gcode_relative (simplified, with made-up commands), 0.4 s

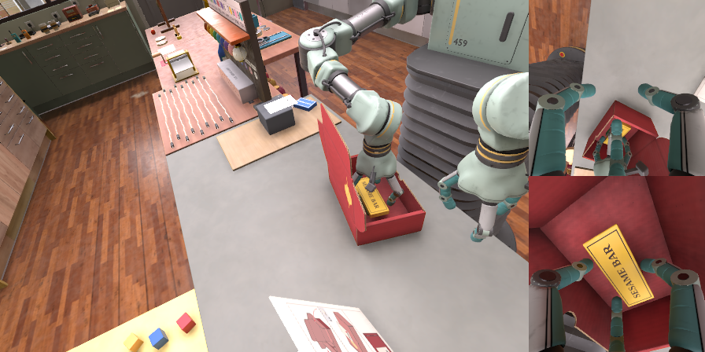R 462 38 35, 0 0 -100, 14 -99 0, 76, tips 0 -46 147, 40 23 146, -40 23 146. L 448 265 153, -4 1 -100, 79 62 -2, 70, tips 0 43 146, 37 -22 146, -37 -22 146. Base. Camera 854 413 650, -22 -70 -68, -85 48 -23

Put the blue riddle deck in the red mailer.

T1 G91 G1 X-36.1 Y-45.5 Z63.2
T2 G91 G1 X-0.1 Y0.4 Z0.0 A0.0 B0.0 C0.0 S70.1
